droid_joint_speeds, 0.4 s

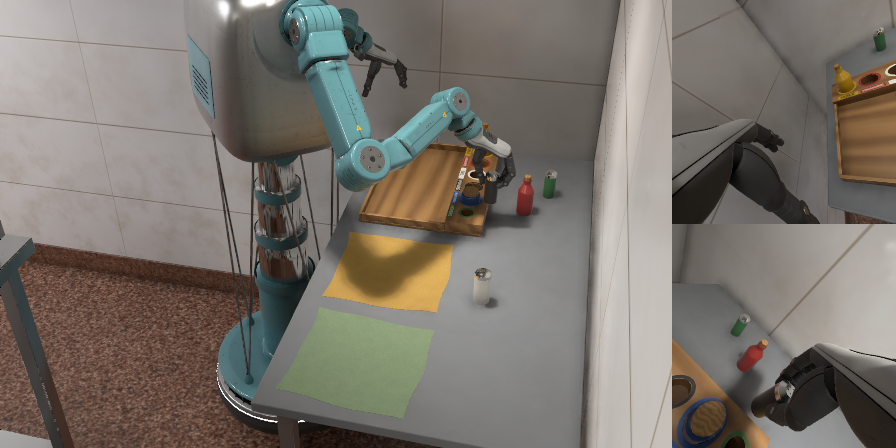R joints -5 44 -4 120 12 -82 59, 390 -405 127, 0 0 -100, 81 -59 0, 24, tips 15 27 124, 21 66 125, 4 65 125. L joints 10 10 -42 129 -13 -100 39, 360 80 167, 1 0 -100, -100 0 -1, 96, tips 15 12 123, 21 -106 124, 4 -106 125. Torso joints 456. Base. Camera -594 -1765 1147, 33 76 -57, 91 -42 -3

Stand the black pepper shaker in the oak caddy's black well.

[0.46, -0.32, -0.53, 0.04, -0.24, -0.29, -0.08, 0.90, 0.000, 0.000, 0.000, 0.000, 0.000, 0.000, 0.000, 0.000, 0.000, 0.00, 0.00, 0.00, 0.00, 0.00, 0.00, 0.00, 0.00, 0.000, 0.000, 0.000, 0.000, 0.000, 0.000, 0.000, 0.000, 0.000, 0.000, 0.000, 0.000, 0.000]
